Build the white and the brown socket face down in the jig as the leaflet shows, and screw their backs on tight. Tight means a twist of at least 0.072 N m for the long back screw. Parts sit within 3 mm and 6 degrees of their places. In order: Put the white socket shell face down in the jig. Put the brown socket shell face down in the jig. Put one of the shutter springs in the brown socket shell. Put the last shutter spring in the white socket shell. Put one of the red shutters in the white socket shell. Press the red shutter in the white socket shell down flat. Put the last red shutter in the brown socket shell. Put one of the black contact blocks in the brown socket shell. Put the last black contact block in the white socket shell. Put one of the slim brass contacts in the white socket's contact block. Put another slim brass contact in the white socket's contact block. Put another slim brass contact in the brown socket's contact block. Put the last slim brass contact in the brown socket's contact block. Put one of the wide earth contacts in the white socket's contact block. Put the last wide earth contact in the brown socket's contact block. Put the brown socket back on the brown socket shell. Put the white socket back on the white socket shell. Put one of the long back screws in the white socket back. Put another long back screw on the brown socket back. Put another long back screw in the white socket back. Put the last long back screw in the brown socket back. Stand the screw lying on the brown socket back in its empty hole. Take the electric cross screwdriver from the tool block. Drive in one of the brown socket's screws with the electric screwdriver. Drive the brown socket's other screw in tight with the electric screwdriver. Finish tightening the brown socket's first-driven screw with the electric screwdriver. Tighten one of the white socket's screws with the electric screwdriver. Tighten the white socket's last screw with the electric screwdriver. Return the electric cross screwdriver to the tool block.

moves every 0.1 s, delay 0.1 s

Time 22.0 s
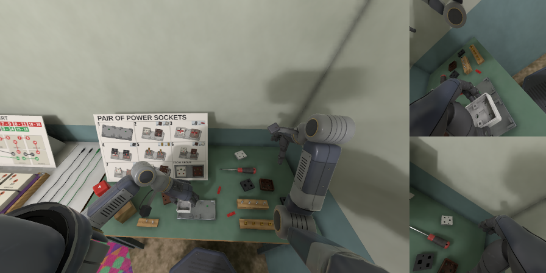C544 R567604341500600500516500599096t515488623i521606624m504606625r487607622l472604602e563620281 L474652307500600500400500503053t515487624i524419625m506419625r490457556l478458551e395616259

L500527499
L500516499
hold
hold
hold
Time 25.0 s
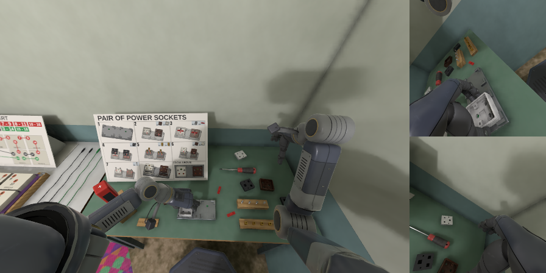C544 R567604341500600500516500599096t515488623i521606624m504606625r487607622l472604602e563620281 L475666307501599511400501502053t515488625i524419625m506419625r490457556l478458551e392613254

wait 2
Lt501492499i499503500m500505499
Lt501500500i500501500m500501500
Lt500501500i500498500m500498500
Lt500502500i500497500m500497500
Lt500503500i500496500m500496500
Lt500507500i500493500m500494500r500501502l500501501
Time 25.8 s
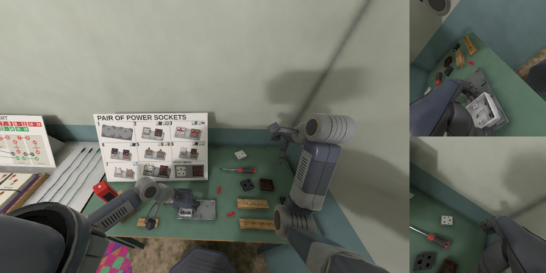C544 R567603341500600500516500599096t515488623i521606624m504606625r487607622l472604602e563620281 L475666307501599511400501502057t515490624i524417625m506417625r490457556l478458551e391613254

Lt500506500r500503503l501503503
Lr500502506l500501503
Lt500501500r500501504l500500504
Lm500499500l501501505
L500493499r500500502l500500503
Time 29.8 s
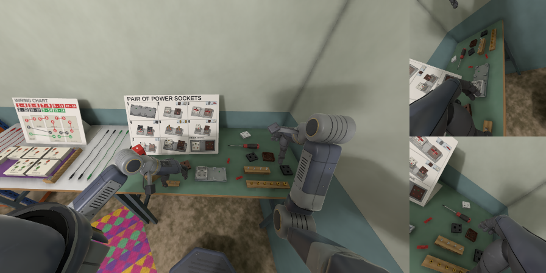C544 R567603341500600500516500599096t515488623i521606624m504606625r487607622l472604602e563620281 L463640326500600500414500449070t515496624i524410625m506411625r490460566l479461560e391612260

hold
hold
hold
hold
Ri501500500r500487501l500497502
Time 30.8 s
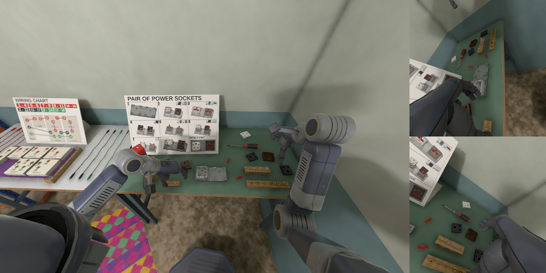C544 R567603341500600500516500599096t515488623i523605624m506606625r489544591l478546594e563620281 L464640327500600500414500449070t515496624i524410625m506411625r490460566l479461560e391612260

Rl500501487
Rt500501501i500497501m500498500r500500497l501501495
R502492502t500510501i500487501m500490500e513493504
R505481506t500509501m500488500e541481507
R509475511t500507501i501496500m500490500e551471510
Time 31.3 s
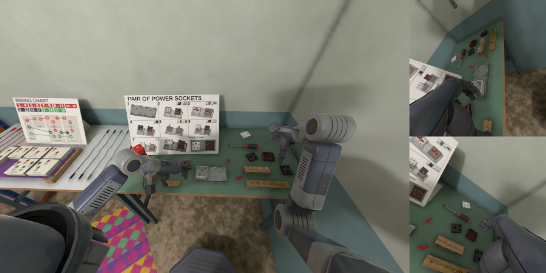C544 R567602342500600500516500599095t515491624i523600626m506602625r490540566l479539560e565619282 L464640327500600500414500449070t515496624i524410625m506411625r490460566l479461560e391612260

R517471520t500505500i501499500e538466516
R522467530500499501500t500507501i500497500l500500499e522463522
R524469536t500501500i500500499l500500499
R525477539501498500500t500501500i500500499l499500500
R527490541i500501500l500500501
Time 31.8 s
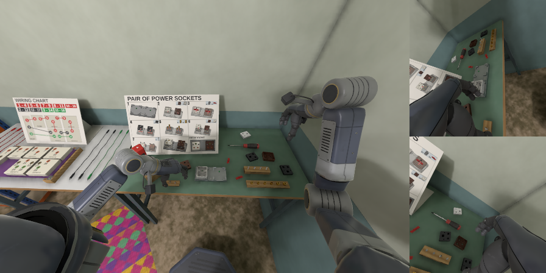C544 R576586355500600499516501599075t515502625i524592625m506593625r490540566l479539559e582600291 L463640327500600500414500449070t515496624i524410625m506411625r490460566l479461560e391612260

R528505541501499500500i500499501
R525522537501499500500l501500500
R521535530i500499500
R515545522
R510548514
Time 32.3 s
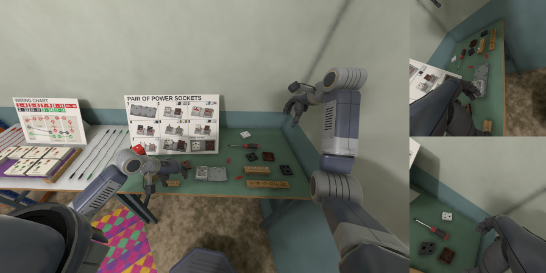C544 R590592376499600499513501599075t515502625i524592626m506593625r490540566l479539560e584593294 L463640326500600500414500449070t515496624i524410625m506411625r490460566l479461560e391612260

R505545508501499499500
R503541505
R503538503
R502538502501500500500
R501538501
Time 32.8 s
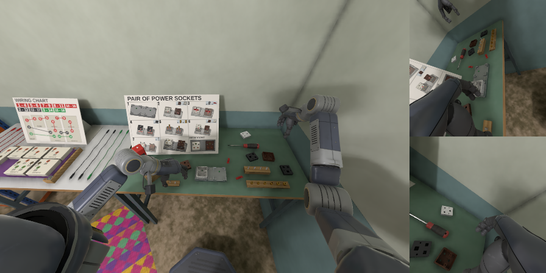C544 R593616381500600499512501599075t515502625i524592625m506593625r490540566l479539560e582603290 L463640326500600500414500449070t515496624i524410625m506411625r490460566l479461560e391612260

R501537501
R501537501
R500537500
R500537499
R500537499
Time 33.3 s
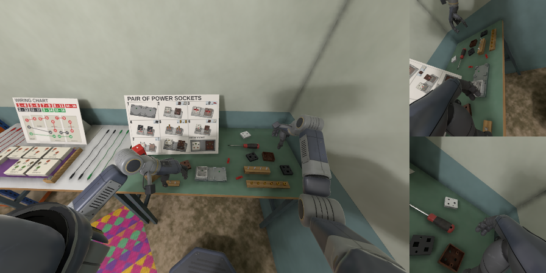C544 R594637383500600500512500599075t515502625i524592625m506593625r490540566l479539560e579610285 L463640326500600500414500449070t515496624i524410625m506411625r490460566l479461560e391612260

R500537499
R500536499
R500533499
R500526499
R500514499
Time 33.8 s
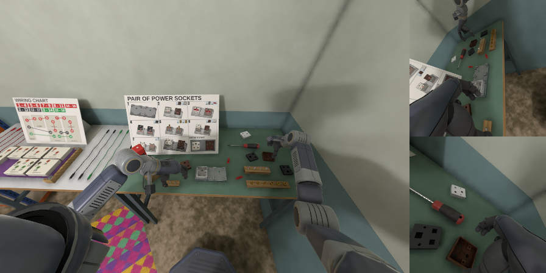C544 R594657383500600500512500599075t515502625i524592625m506593625r490540566l479539560e576615281 L463640327500600500414500449070t515496624i524410625m506411625r490460566l479461560e391612260

hold
hold
hold
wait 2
R500498498
hold
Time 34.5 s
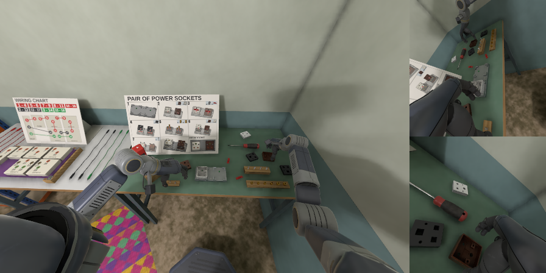C544 R594660383500600500512500599075t515502625i524592625m506593625r490540566l479539560e575615281 L463640327500600500414500449070t515496624i524410625m506411625r490460566l479461560e391612260

hold
hold
R500507499500501500500
R500515500
R500519500500501500500
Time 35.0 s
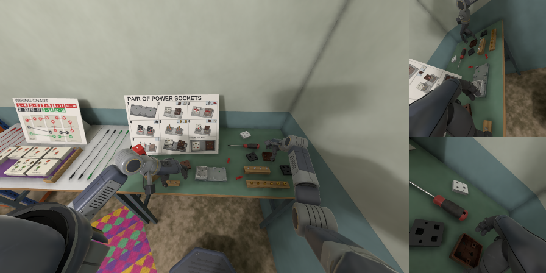C544 R594662383500600500513500599075t515502625i524592625m506593625r490540566l479539560e575616281 L463640327500600500414500449070t515496624i524410625m506411625r490460566l479461560e391612260

R500517499
R500510498
hold
hold
Rt500503500i500496500m500496500
Rt500511500i500488500m500488500
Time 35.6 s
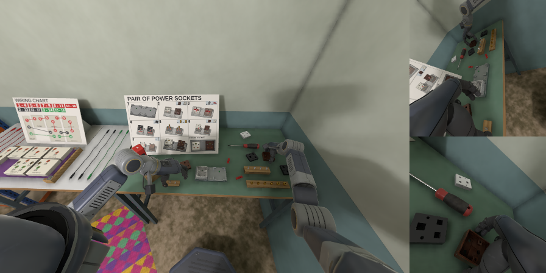C544 R594668383500600500514500599075t515502625i524592625m506593625r490540566l479539560e574616281 L463640327500600500414500449070t515496624i524410625m506411625r490460566l479461560e391612260

Rt500511500i500488500m500488500
Rt500510500i500489500m500488500
Rt500498500i500499500m500495500
Rt500504500i500499500m500499500
Rt500511499i499497500m500498499r500501498l500500498
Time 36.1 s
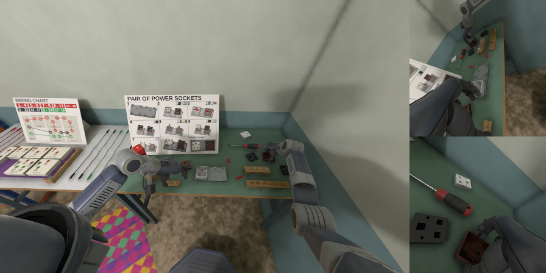C544 R594668383500600500514500599055t515509625i524580626m506580626r490540566l479539560e574616281 L463640327500600500414500449070t515496624i524410625m506411625r490460566l479461560e391612260

Rt501517498i499494499m500496498r500500497l500500497
Rt501514498m500494498r500500497
Rt501515498i500490499m500491498r500500497l501500497
Rr500500497
Rr500500497l501501498
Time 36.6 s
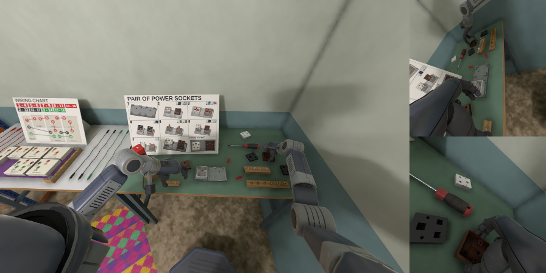C544 R594668383500600500514500599053t515512624i524580625m506581625r490540562l479539556e574616281 L463640327500600500414500449070t515496624i524410625m506411625r490460566l479461560e391612260

Rm500492499r500500497l500500498
R500497499
R500486499i499492499r499501498l500500498
R498474498500499500500
R487468494500493500500
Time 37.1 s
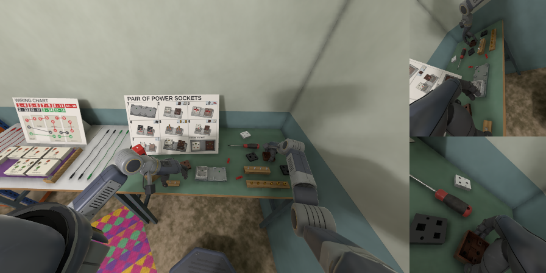C544 R594666383500600500514500599053t515512624i524579625m506580625r490540558l479539553e575616281 L463640326500600500414500449070t515496624i524410625m506411625r490460566l479461560e391612260

R474470489500486500500r500501499l500501499
R463477485500477500500
R455485482500471500500
R451490480500468500500r500501499l500501499
R450492480500468501500
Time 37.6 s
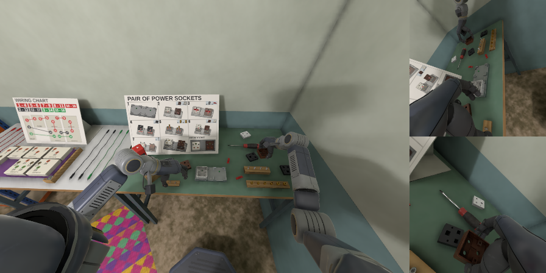C544 R582653378500600500488500599053t515512624i524579625m506580625r490541557l478541552e574619277 L463640327500600500414500449070t515496624i524410625m506411625r490460566l479461560e391612260

R450493480499469501500
R450495479499469500500
R450496479500469501500
R450497480500469501500
R449499480499469501500
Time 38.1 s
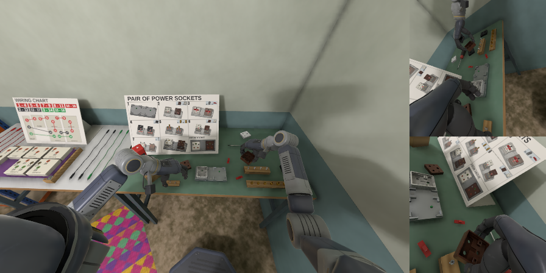C544 R552649366500600501431500572053t515512624i524579625m506580625r490542556l478542551e571621276 L464640327500600500414500449070t515496624i524410625m506411625r490460566l479461560e391612260

R450500480499469500500
R450501479500469500500
R452502480500470501500
R459510483500474501500
R469519487500479501500
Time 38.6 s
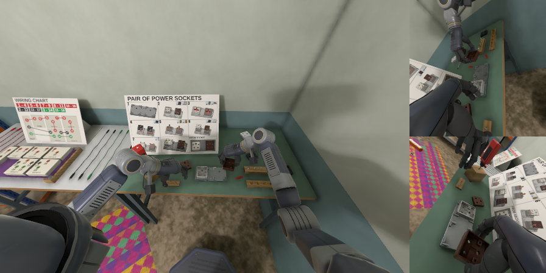C544 R525650355500600500402500522053t515512624i524579625m506580625r490542556l478542551e566619281 L464640327500600500414500449070t515496624i524410625m506411625r490460566l479461560e391612260

R482525492500489501500
R494525496500497500500e498501499
R500516497
R501505498
hold
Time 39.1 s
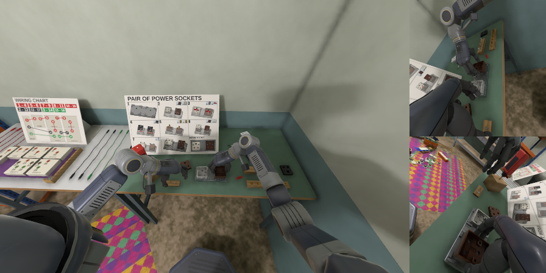C544 R516661352500600500400500503053t515512624i524579625m506580625r490542556l478542551e563619282 L464640327500600500414500449070t515496624i524410625m506411625r490460566l479461560e391612260

hold
R500503501
R500507502500501501500
R501508501
R501508499
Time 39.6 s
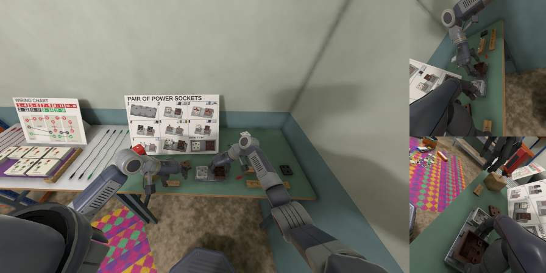C544 R516663352500600500400500504053t515512624i524579625m506580625r490542556l478542551e562619282 L464640327500600500414500449070t515496624i524410625m506411625r490460566l479461560e392612260

R500505499
R500502499
hold
hold
R501499499
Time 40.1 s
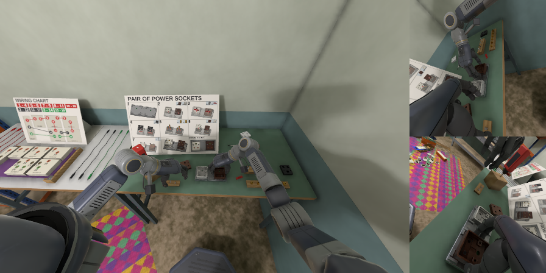C544 R516666353499600500400499504053t516511624i524579625m506580625r490542556l478542551e562619282 L464640327500600500414500449070t515496624i524410625m506411625r490460566l479461560e391612260

R501499498
R501499497499500500500
R500499497498500500500
R500500499498500500500
R500500499497500500500
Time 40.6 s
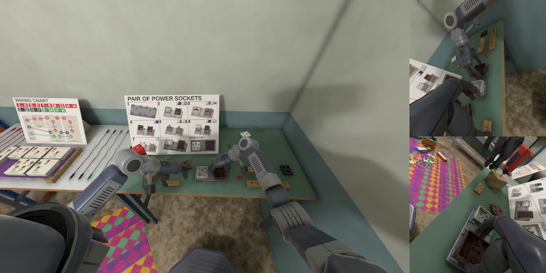C544 R516666352499600499400499504053t515511624i524579625m506580625r490542556l478542551e562619282 L464640327500600500414500449070t515496624i524410625m506411625r490460566l479461560e391612260

R500500499497500500500
R500501500497500500500
R501501500498500500500
R501501499499500500500
hold
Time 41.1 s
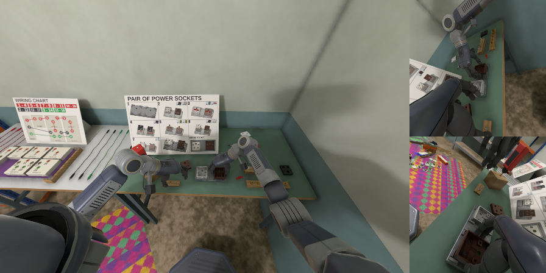C544 R516666352499600494400500504053t516511624i524579625m506579625r490542556l478542551e561617285 L464640327500600500414500449070t515496624i524410625m506411625r490460566l479461560e391612260

hold
Rt501508500i500496500m500496500
Rt499500500i500499500m500499500
Rt500499500i500502500m500501500
R501501499t500498500i500503500m500503500
Rt500497500i500504500m500504500
Rt500493500i500508500m500508500r500499502l500499501
Rt500495500r500497503l501497503
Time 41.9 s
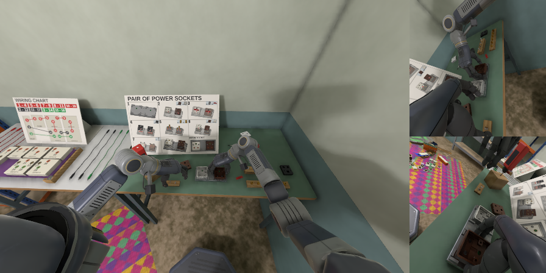C544 R516666352500600493400500504059t515508624i524583625m506583625r490542556l478542551e561617285 L464640327500600500414500449070t515496624i524410625m506411625r490460566l479461560e391612260

Rt500498500r500499506l501498505
Rr500500504
Rr500499503l500500502
R500493499r500500502l500500503
R500482499r500500502
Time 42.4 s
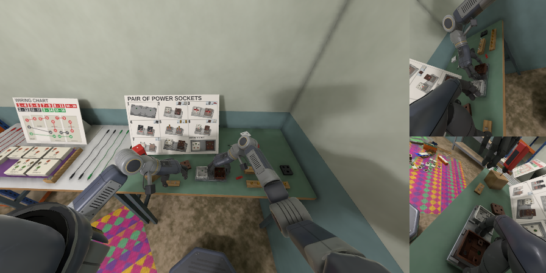C544 R516666352500600493400500504070t515504624i524589625m506589625r490540562l479539556e561617285 L464640327500600500414500449070t515496624i524410625m506411625r490460566l479461560e391612260

R501475499r500500502
R501473499r500500502l500500502
R501479499
R501490499
Rr500500501
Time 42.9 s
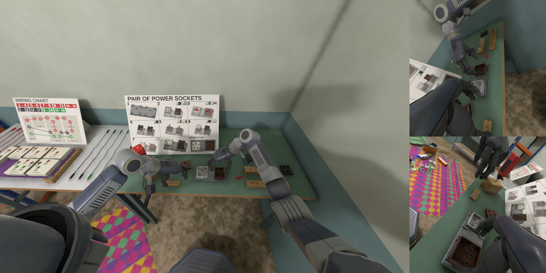C544 R516655352500600494400500504070t515504624i524589625m506589625r490540565l478539560e562616286 L464640327500600500414500449070t515496624i524410625m506411625r490460566l479461560e391612260

hold
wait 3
Rt500498500i499503500m499495499
Rt500493501i496508501m498478491
Rt500488500i494513500m499459469
Rt500487498i494511498m501463456
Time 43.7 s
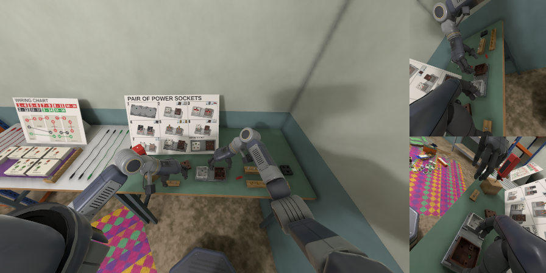C544 R516655352500600493400500504070t515503624i523591626m506585624r490540566l478539560e562616286 L464640327500600500414500449070t515496624i524410625m506411625r490460566l479461560e391612260

Ri495507498m502481462
hold
hold
Rt500499500
hold
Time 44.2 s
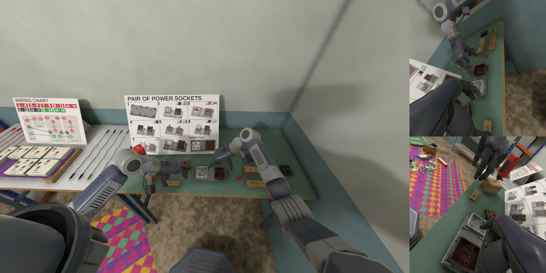C544 R516655352500600493400500504071t515488623i515606624m507544575r490540566l478539560e562616286 L464640327500600500414500449070t515496624i524410625m506411625r490460566l479461560e391612260

R498499498500502500500t500510502i500496501 L501498500
R486498496500511500500t500516501i500489502 L501489504
R472496493501522500500t500515498i500488501 L502478508
R461495490501531499500t500511493i500487495 L503467513
R455495488502536499500t501511486i500489490 L503461516
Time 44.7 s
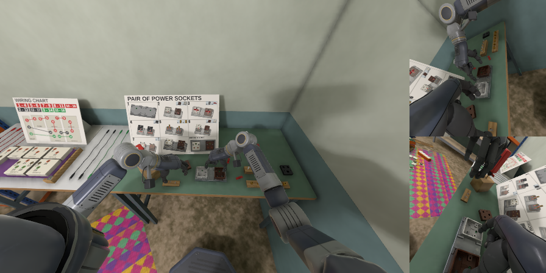C544 R507654351498600494404500527049t515504623i515593625m507544575r490540566l478539560e560620282 L464633329500600500414500449070t515496624i524410625m506411625r490460566l479461560e391610264

R455496488502538499500t501510485i501488483 L503458518
R456496489502539499500t501512489i501489487 L504457519e496471539
R453497488501537499500t501512495i501490493 L505458519e497468537
R450499488501535499500t501511499i501490499 L504458519
R449501488501536499500t501509500i502488500 L504458518
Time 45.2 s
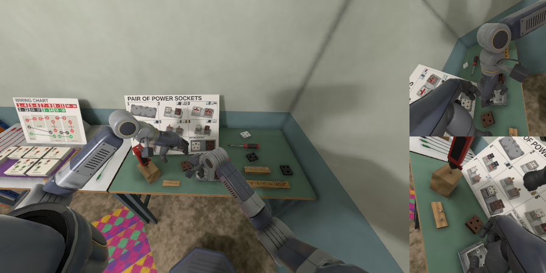C544 R482652345498600497443501582020t517523606i517573608m507544575r490540566l478539560e550627272 L466611340500600500414500449070t515496624i524410625m506411625r490460566l479461560e388596285

R450502488502537499500i501493500 L504460518
R455507489502535498500i500495500 L503466515
R464514491501531499500i500499500 L503475511
R479522494501519500500t499497499i500496499m500500499r500501499l501500499 L502486505
R492525497t500499500i500498500r500501500l501500500 Le500494502
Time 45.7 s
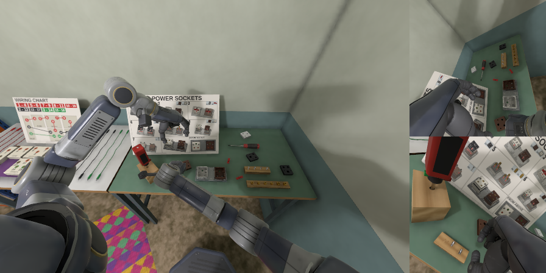C544 R458657339500600500501500600008t518530607i518563608m507544575r490540566l478539560e529621276 L467593349500600500414500449070t515496624i524410625m506411625r490460566l479461560e391583298

R499516498i500499500
R501505498t500505499i500497499m500500499r500500499l500500499
Rt500502500i500499500m499500501r500499500l499500500
Rt500503499i500497499m499500500r500500499l500500499
Rt500501501i500502501m500500501r500500501l500500501
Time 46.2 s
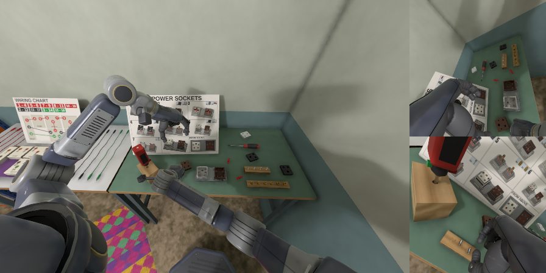C544 R457663339500600500503500600005t518532606i518560607m506543574r490540565l478539559e526620275 L467593349500600500414500449070t515496624i524410625m506411625r490460566l479461560e391582299

Rt500501500
hold
R502500499
hold
R501499499
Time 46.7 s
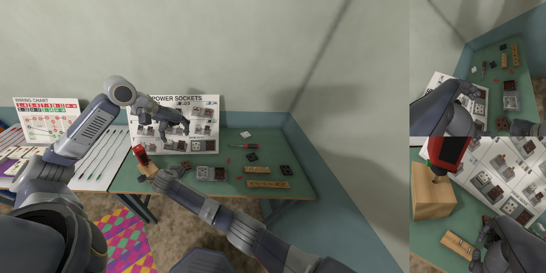C544 R457664339500600500503500600005t518533606i518562608m506543574r490540566l479539560e527621275 L467593349500600500414500449070t515496624i524410625m506411625r490460566l479461560e391582299

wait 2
R500507500
R500515500
R500518499
R500516499500500499500
R501509499
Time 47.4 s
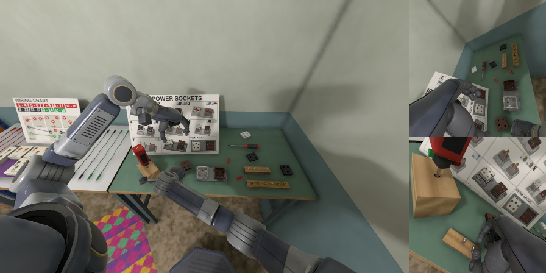C544 R457669339500600500503500600005t518533606i518562608m506543574r490540566l479539560e526621275 L467593349500600500414500449070t515496624i524410625m506411625r490460566l479461560e391582299

hold
hold
hold
R501499499500500501500
Rt500504501i500495500
R501500500
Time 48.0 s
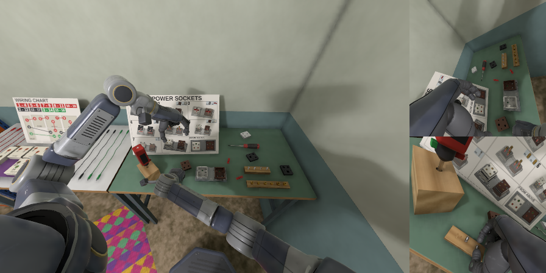C544 R457671339500600500503500600005t518533606i518562608m506543574r490540566l479539560e526621275 L467593349500600500414500449070t515496624i524410625m506411625r490460566l479461560e391582299

Rt500504500i501494500
Rt500499499i500499499
Rt501502497i501497497m500500498r500500498l500500498
Rm500500497r500500497l501500497
Ri500497499m500500497
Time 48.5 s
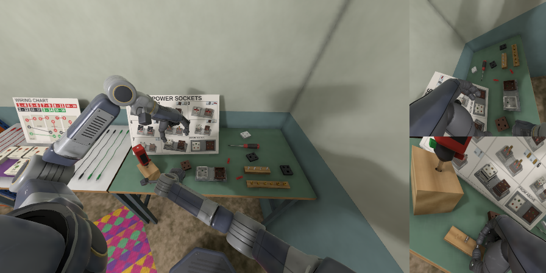C544 R457671340500600500503500600002t518534606i518558608m506543574r490540566l479539560e526621275 L467593349500600500414500449070t515496624i524410625m506411625r490460566l479461560e391582299

Rt500503499m500500497r500500497l501500497
Rm500500497r500500497
Rm500500497l500500498
Rm500500497r499501498l500501498
R500498499
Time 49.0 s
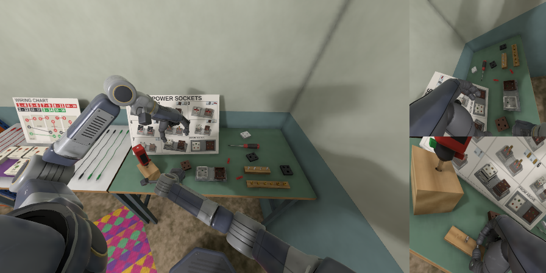C544 R457671340500600500503500600002t518534606i518558608m507544569r491540561l479539555e526621275 L467593349500600500414500449070t515496624i524410625m506411625r490460566l479461560e391582299

R501493499
R502486499
R507478500
R516472502
R531474505501499500500e522507500
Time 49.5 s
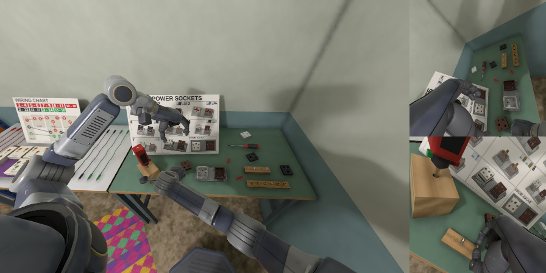C544 R458666340500600500503500600002t518534606i518558608m507544567r490541560l479540554e527621275 L467593349500600500414500449070t515496624i524410625m506411625r490460566l479461560e391582299

R545480508502499500500e530512495
R552486508502500500500e531514489 L502499499
R553490509502501500500
R553493509502500500500
R553495509503500499500
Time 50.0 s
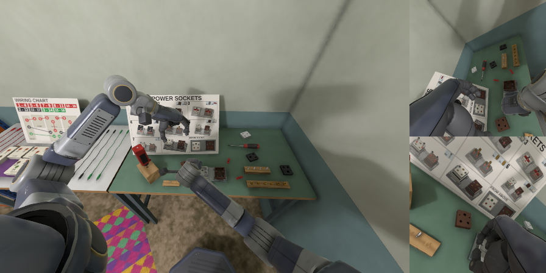C544 R481656344499600503503497600002t518534606i518558608m507544567r490541560l479540554e542627270 L467593349500600500414500449070t515496624i524410625m506411625r490460566l479461560e391582299

R554496510503500499500
R553498510502500500500
R549504508502500500500
R542511507502500500500
R527519504
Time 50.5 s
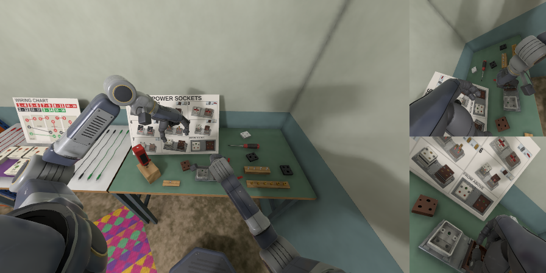C544 R509655350500600507502493600002t518534606i518558608m507544567r490541560l479540554e552633259 L467593349500600500414500449070t515496624i524410625m506411625r490460566l479461560e390582299

R512524501
R503517499
hold
R500500499
hold
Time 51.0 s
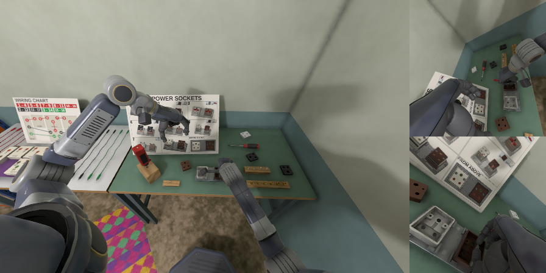C544 R517663352500600508503492600002t518534606i518558608m507544567r490541560l479540554e553634254 L467593349500600500414500449070t515496624i524410625m506411625r490460566l479461560e391582299

R500500499
R500503500501501499500
R500506501
R499508500
R500508499i501496498r500501499
R501505499
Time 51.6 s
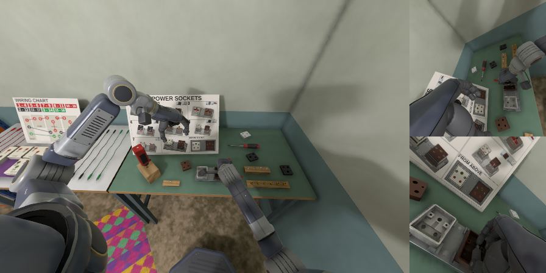C544 R516666352501600509503491600002t518534606i518558608m507544567r490541560l479540554e553634254 L467593349500600500414500449070t515496624i524410625m506411625r490460566l479461560e391582299

hold
R501500499
hold
Ri500497499
Rt500501500i500499500
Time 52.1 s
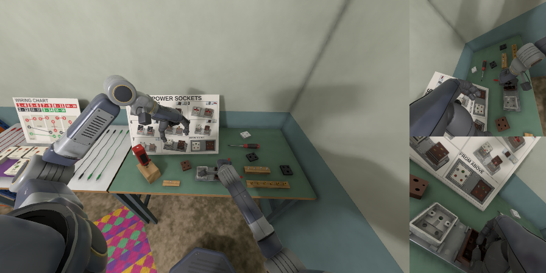C544 R516667352501600509503491600002t518534606i519558608m507544567r490542559l479540554e553634254 L467593349500600500414500449070t515496624i524410625m506411625r490460566l479461560e391582299

Rt500499500i500501500
Rt500497501i500502500
Ri500502500
Rt500498500
R501499499t500498500
